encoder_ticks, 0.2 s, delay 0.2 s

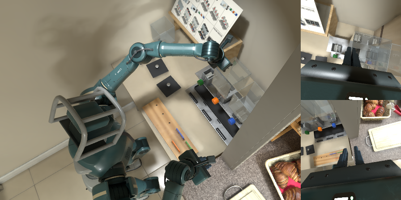R joints 152 57 -111 115 -70 81 42, 421 -216 442, 56 14 -82, 25 -97 1, 20. L joints 123 15 -109 49 -81 83 46, 662 183 418, 48 13 -87, 27 -96 0, 3. Torso joints 360. Base. Camera 273 -358 1392, 2 43 -90, 96 -26 -11
3782,2693,790,3353,1248,2965,2523,20,3450,2222,806,2603,1121,2998,2572,3,360,0,0,2048

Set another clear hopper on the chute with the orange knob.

3782,2694,790,3355,1247,2964,2524,20,3447,2245,775,2664,1129,2958,2609,3,360,0,0,2048
